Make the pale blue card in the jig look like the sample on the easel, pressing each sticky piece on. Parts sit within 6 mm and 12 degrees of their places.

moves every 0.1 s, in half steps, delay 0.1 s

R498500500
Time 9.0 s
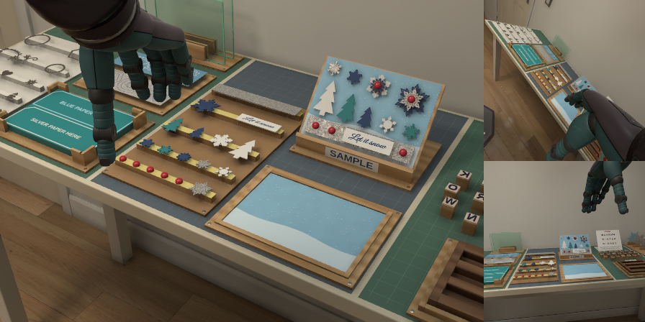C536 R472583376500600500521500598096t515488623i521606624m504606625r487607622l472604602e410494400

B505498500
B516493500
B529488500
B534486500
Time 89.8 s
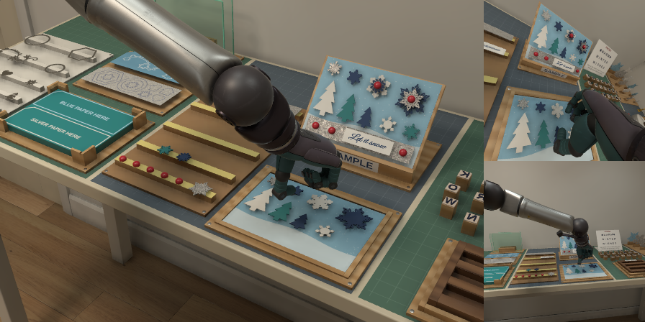C536 R520653438499600500589501546018t516523607i517569608m506543574r490540566l479539560e431571466

R368480585t500501499i500497499m500500499l500500499e363468574
R366486586502500496500t501502500i500499500m500501500l500501500
R366490586502500496500t500502499i500498499m500500499
R366498586t501501500i500501500m500500501l500500501
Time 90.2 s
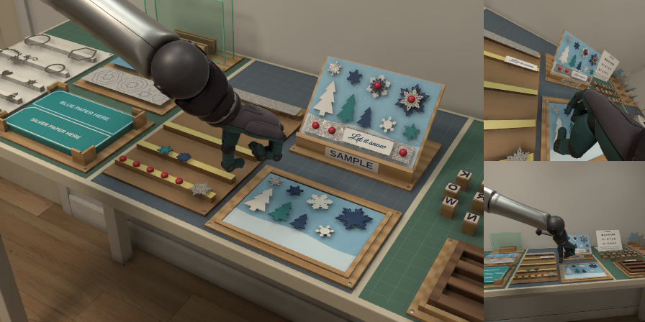C536 R498650453502600501589498545016t517524606i517568607m506544574r490540566l478539559e405565480

R366504584502500496500
R368508587t500500501e347482524
R371514583502502496500e346490514
R384518574
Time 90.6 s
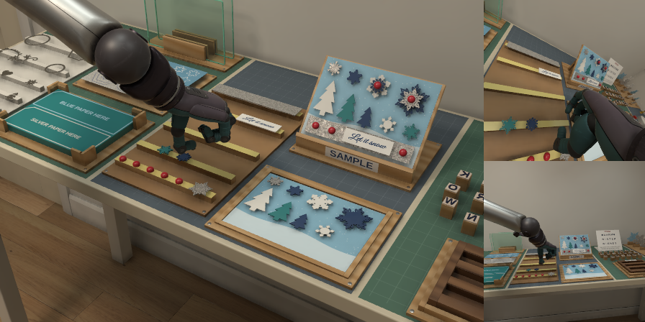C536 R481651465504600502589496545016t517525607i517568607m506544574r490540566l478539560e388562484

R403520562
R433516541
R463510524
hold
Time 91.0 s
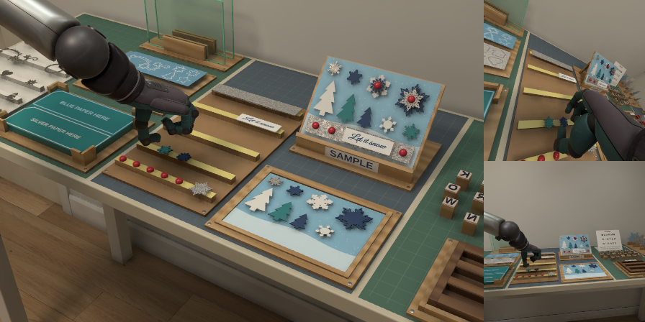C536 R466654475505600502589495544016t517525607i517568607m506544574r490540566l478539560e368562484

hold
R498500500
hold
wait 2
R498524504
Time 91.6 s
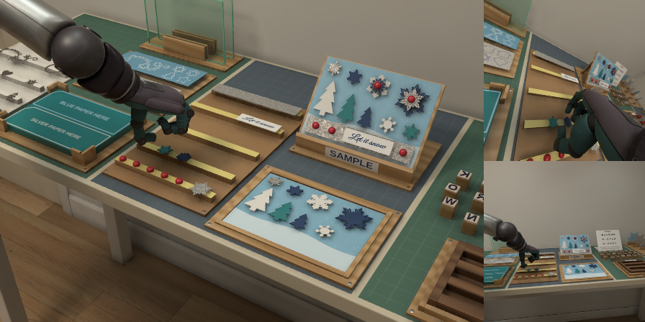C536 R465654475505600502589495544016t517525607i517568607m506544574r490540566l478539560e367561484

R495548508500498498500
R495556508
R497548506
R500530500
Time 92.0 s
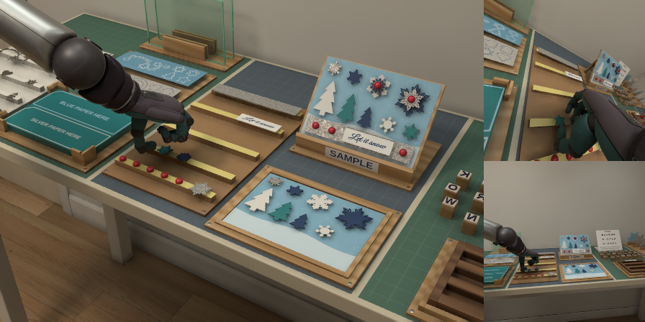C536 R464661477505600502589494545016t517525607i517568607m506544574r490540566l478539560e366568485

hold
R500506498
Rt500505500i500496501
hold
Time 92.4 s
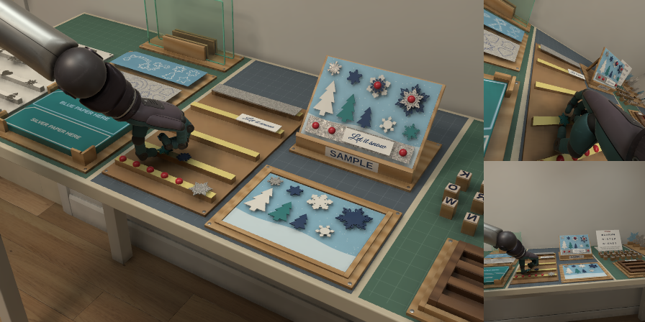C536 R464663477505600502589494545014t517526607i517568608m506544574r490540566l478539560e366570485

Ri500495500
Ri501494500
Rt501502500
Ri500500499
Rt500499499i500498499
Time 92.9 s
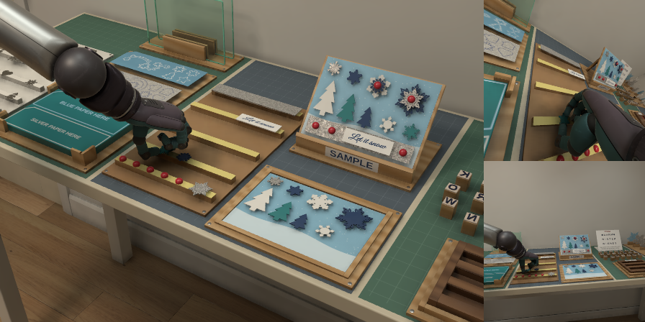C536 R465663477506600502589494545008t518530607i518563609m506543574r490540566l478539560e366570485

Rt500501498i501495498m500500498r500500499l501500498
Rt500502498m500500497r500500497
R500494498t500503499i501495498m500500497l501500497
R498488498m500500497r500500497
R498478498m500500497l500500498
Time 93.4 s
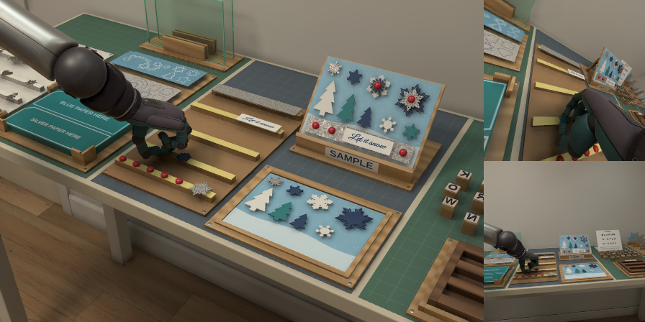C536 R464663477505600502589494545006t518531606i518561608m506544571r490540563l479539557e366570485

R504466496m500500497r500501498l500501498
R522460482r500501498
R544460462
R573462439
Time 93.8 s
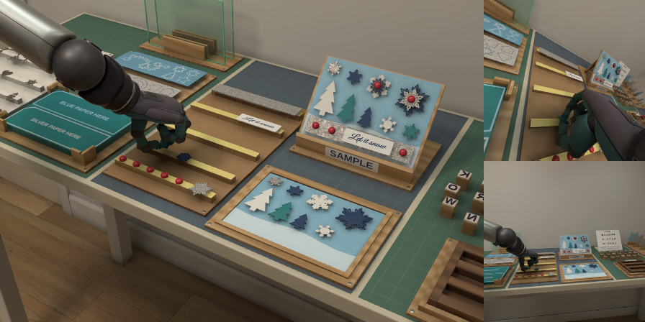C536 R466658476506600502589494545006t518531606i518561608m506544568r490541560l479540555e368566485

R597468422
R612474411
R619480404
R619486402
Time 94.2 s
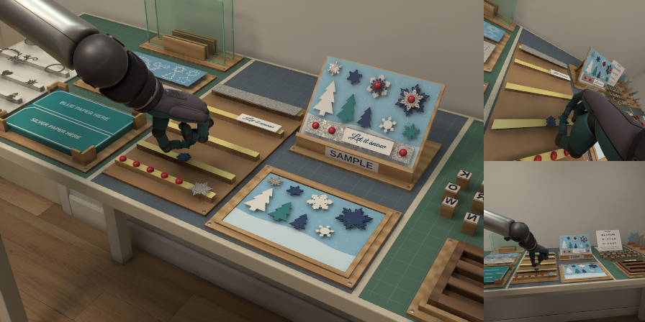C536 R479653465505600502589494545006t518531607i518561608m506544568r490541560l479540555e386567485

R619490402
R619494402
R619498402
R621502402
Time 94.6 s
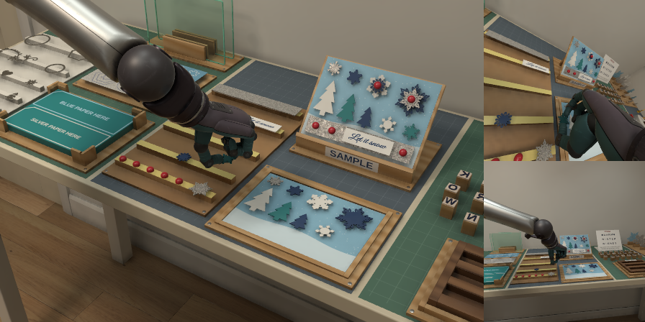C536 R495652452505600502589494545006t518531607i518561608m506544568r490541560l479540555e402569481

R619508402
R619512402e627532423
R619516402e622532414
R617522404e614536408
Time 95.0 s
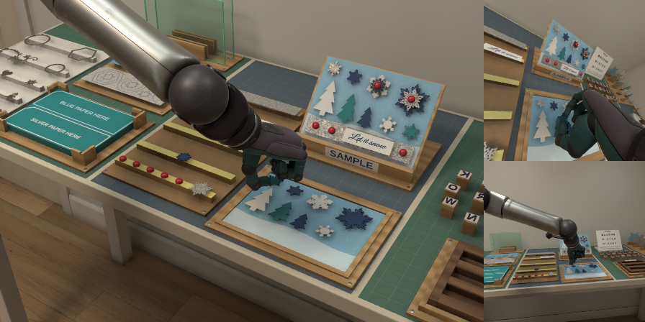C536 R513653438505600502589495545006t518531606i518561608m506544568r490541560l479540555e423573471

R615528406e605536403
R599530416e591538405
R582530430e571532417
R553522453e544526442
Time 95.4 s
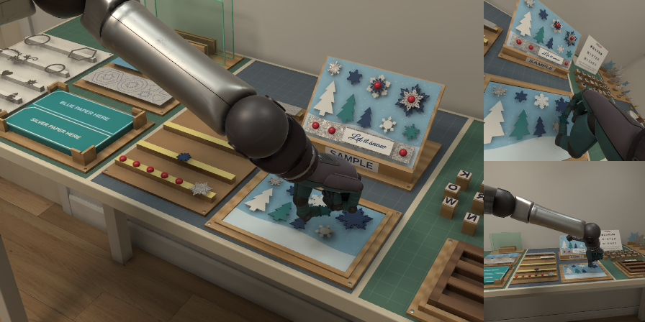C536 R531657424505600502589495545006t518531606i518561608m506544568r490541560l479540555e439578457

hold
R509504489
hold
hold
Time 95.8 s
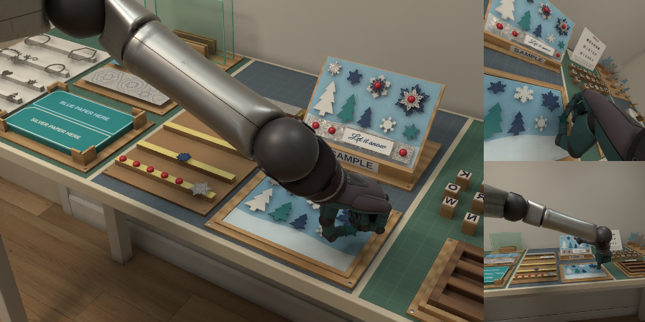C536 R538660418505600502589494545006t518531606i518561608m506544568r490541560l479540555e445581450

hold
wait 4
R496512500
R496528500
R496534500
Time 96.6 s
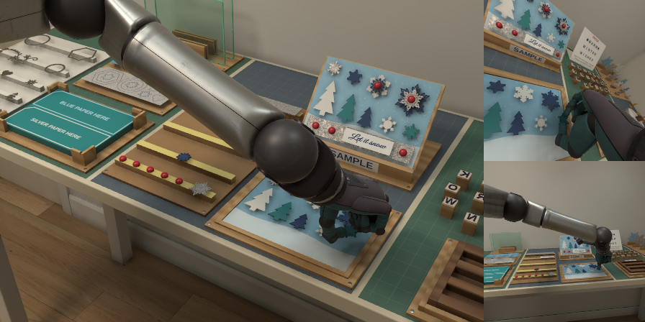C536 R538661418505600502589494545006t518531606i518561608m506544568r490541560l479540555e445582450

R498532498
hold
R498510498i500497499
Rt500501500i500499500
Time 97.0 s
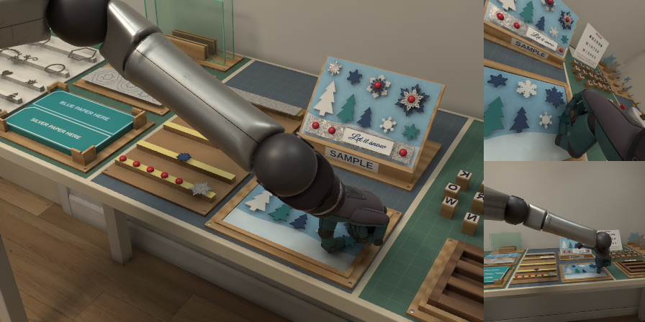C536 R538665418505600502589494545006t518531606i518562608m506544568r490541560l479540555e445584449

Rt500499500i500501500
Rt500496500i500503500
Rt500494501i500505500
Rt499494501i499507500m500500503r500500502l500500502
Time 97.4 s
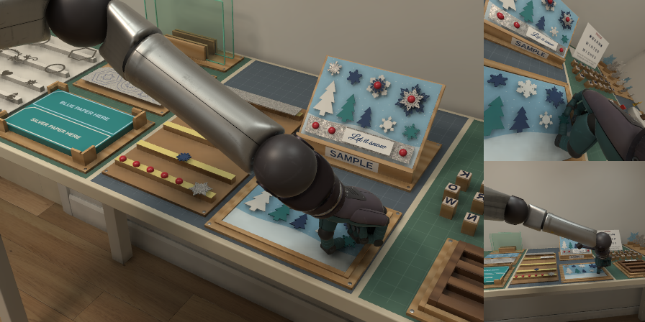C536 R538666418505600502589494545009t518529606i518563607m506544568r490541560l479540555e445584449

Ri499504500m500500505r500499504
Rr500499504
R496498500500500502500t500498501m500500503r500500502l500500502
R498486500500500504500r500500502
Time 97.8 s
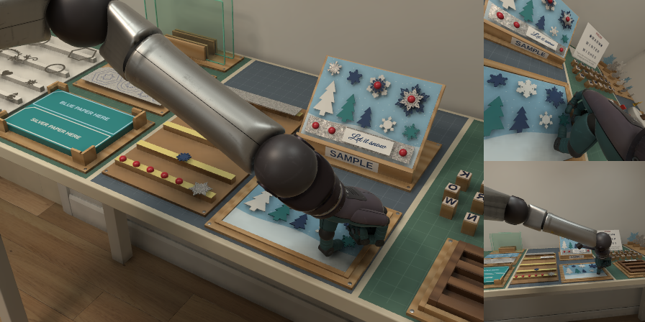C536 R538666418505600502589494545015t517526606i517568608m506543573r490540564l478540557e445584449

R496476498497500508500m500500501
R481474490495500512500l500500501
R466480482493500513500t500501500
R464494482495500512500l500499501
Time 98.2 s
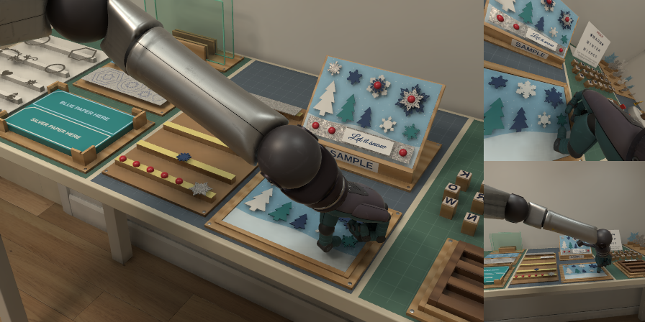C536 R537663418501600501589499545016t517525607i517568608m506543574r490540566l478540559e446582449

R475506485l501499501e496510504
R487514493e498514500
R494518495
hold
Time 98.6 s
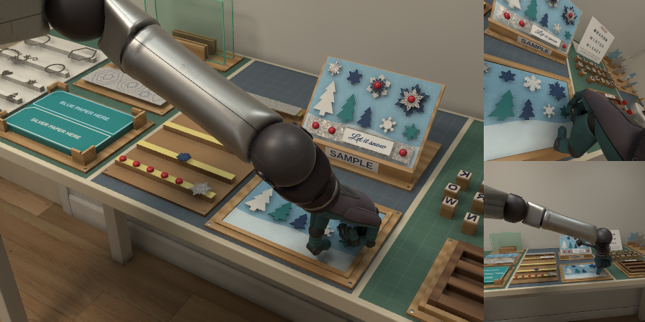C536 R533664416497600499589503545015t517525607i517568607m506543574r490540566l479539560e445583450

R498506498
Ri500500501
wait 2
R496490498
R492474501t500495500i499506502
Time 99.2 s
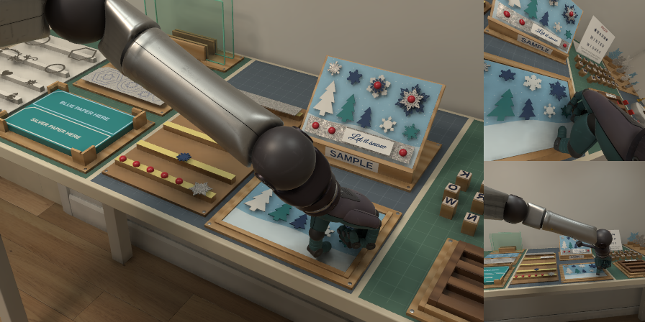C536 R533665416497600499589503545014t517526607i517568607m506543574r490540566l479539560e445583450

R474466515500496500500i499507502
R454462533500492500500i499505500
R427462559500488498500i500501499e447476565
R411462577502484498500e427476579
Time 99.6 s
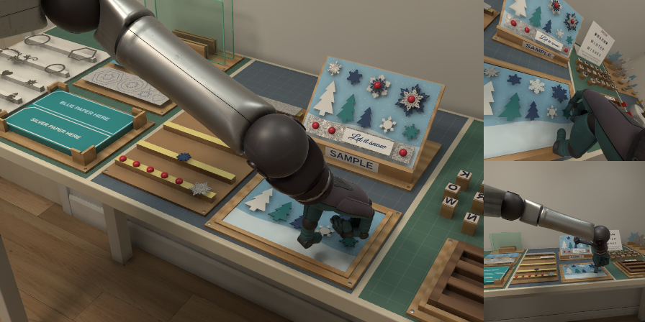C536 R528660420497600499588503548022t517521607i516574608m506543574r490540566l479539560e441579455

R402462592502482498500
R403464602502482498500
R408466611502482498500
R413470617502480498500e402470570
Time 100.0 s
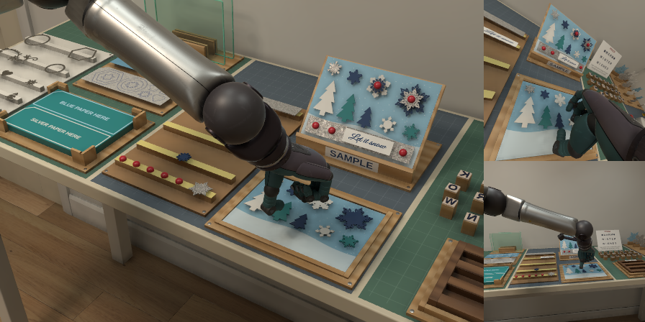C536 R516655432499600500584501555022t517521607i517574608m506543574r490540566l479539560e432576465

R422474624502480498500e403474562
R432478630502480498500e408480553
R445482635502480498500e415482547
R457486640502480500500e422488536
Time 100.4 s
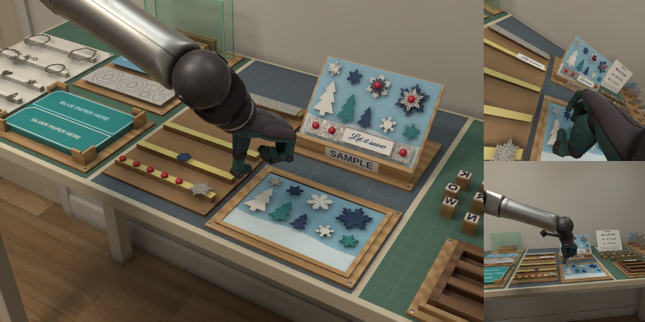C536 R505651451500600500578500563022t517521607i517574608m506543574r490540566l479539560e417572475

R471492644502480500500
R483496645502482498500
R494500646502482498500
R507502646502480496500
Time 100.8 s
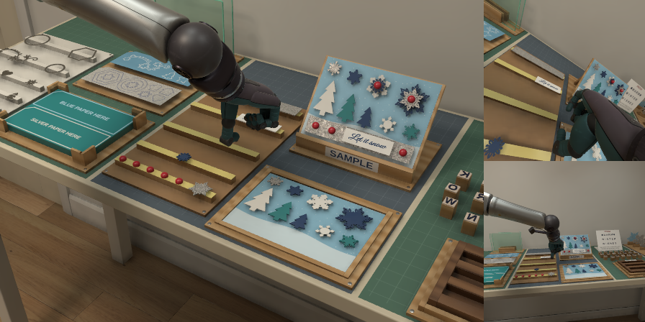C536 R500650476500600501570499571022t517521607i517574608m506543574r490540566l479539560e405570480

R519506645502480496500
R529508644502480496500e511522495
R537512641502482498500e527536489
R544512635504482498500
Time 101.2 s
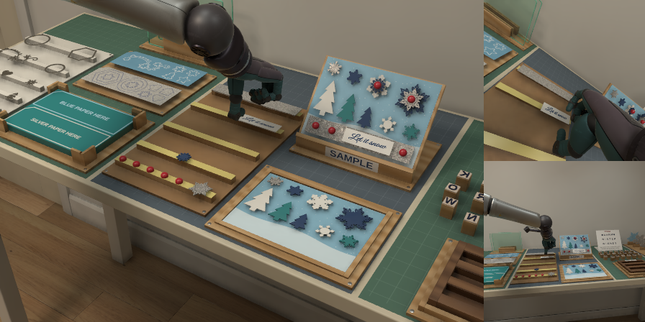C536 R504651495502600502563497577022t517521607i517574608m506543574r490540566l479539560e405570480

R544512619504484498500
R540510599504486496500
R529508565502490498500
R518504538
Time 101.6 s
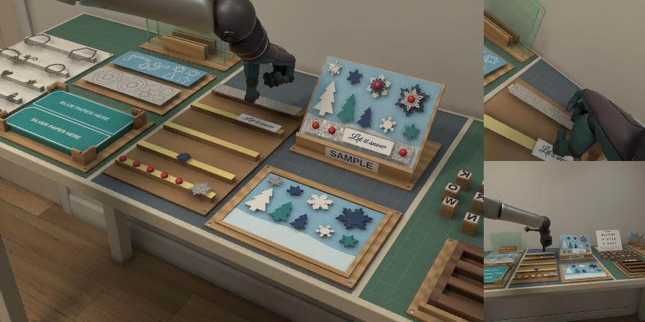C536 R511654514502600503556496583022t517521607i517574608m506543574r490540566l479539560e414576476

R508500517
hold
hold
hold
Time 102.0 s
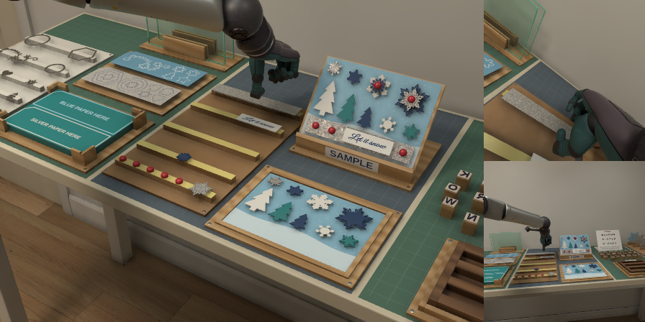C536 R512654517502600504555496583022t517521607i517574608m506543574r490540566l479539560e416577475

hold
R494524501
R490546503e500532496
R490556503500498498500
R492546503
R496528500
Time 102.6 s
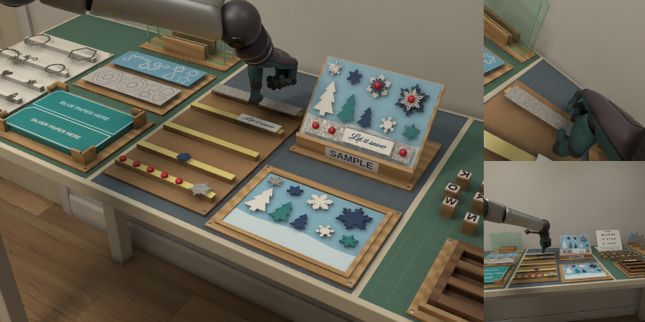C536 R511660517502600504555496584022t517521607i517574608m506543574r490540566l479539560e416581475

hold
R498504498
Rt500505500i500495500
hold
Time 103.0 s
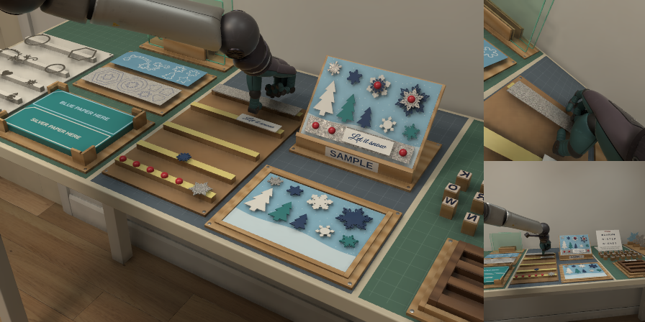C536 R511663518503600504554495584022t517521607i517574608m506543574r490540566l479539560e416582474

Ri500495500
Ri500495500
Rt500501500i500495500
Rt500502500i500499500
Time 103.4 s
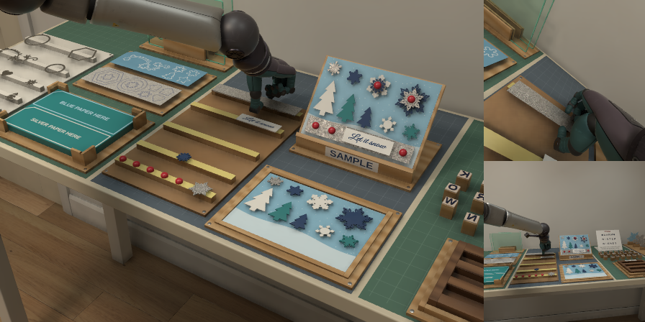C536 R511663518503600504554495584014t517526607i517567608m506543574r490540566l479539560e416582474

Rt500499499i500498499
Rt500502498i501496498m500500498r500501498l500500498
Rm500500497r500500497
R498494498t500503499i501495498m500500497l500500497
R498488498m500500497r500500497
R498476498m500500497l500501498
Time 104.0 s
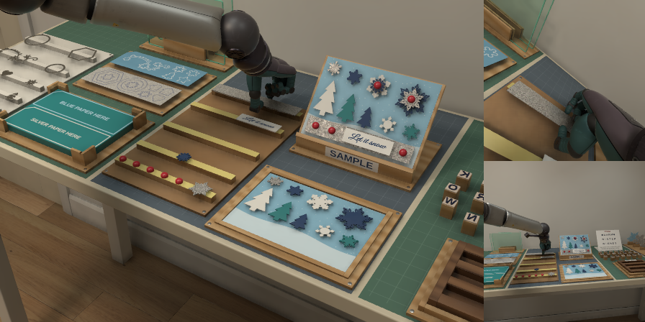C536 R511663518503600504554495584013t517527606i517567608m506544571r490540563l479539557e416582474

R496466496l500501498
R485466474m500500498r499501498
R467470448e459474522
R448476418e449470527
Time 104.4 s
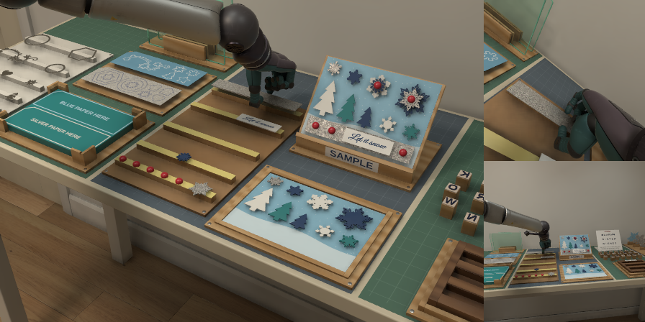C536 R510658516503600504554495584013t517527606i517567608m506544568r490541560l478540555e413578476

R437478393e439470528
R433478378e443470524
R432480368e452474519
R436480364500500502500e466476513
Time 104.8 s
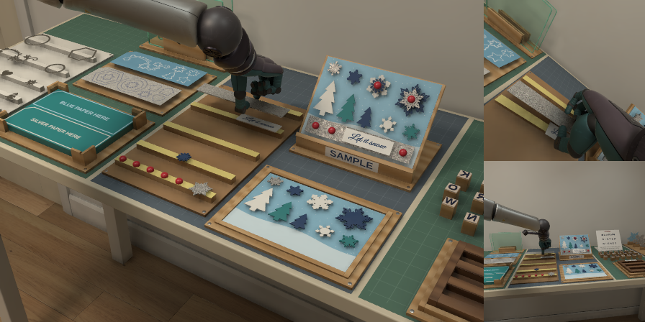C536 R501655501503600504555495584013t517527606i517567608m506544567r490541560l478540555e404574480

R440482361e479480508
R451484358e496488502
R459488355e510496497
R474490350e536504488
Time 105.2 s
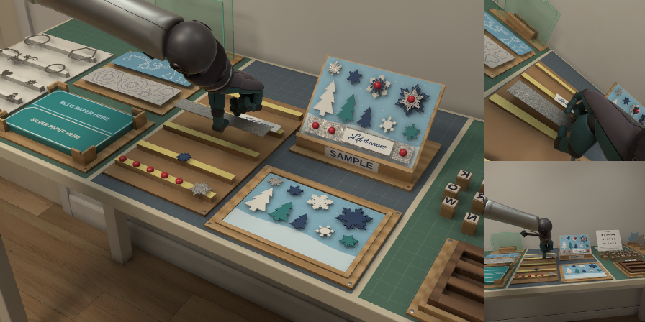C536 R493653483503600504555495584013t517527606i517567608m506544567r490541560l478540555e402571481

R488496348e552510481
R506500350e576516470
R524504354e591524459
R543510360
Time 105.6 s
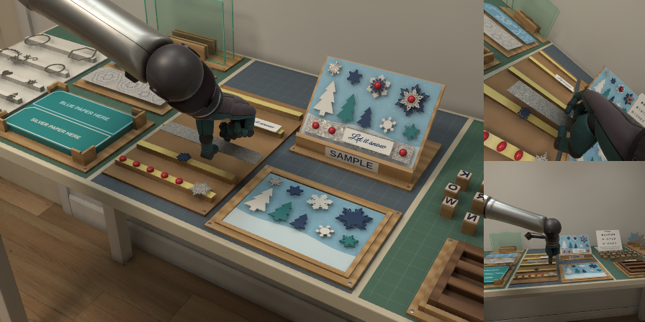C536 R491652458503600504555495584013t517527606i517567608m506544567r490541560l478540555e412573477

R559514365
R576518373
R587522381e614536414
R596526388e609540405
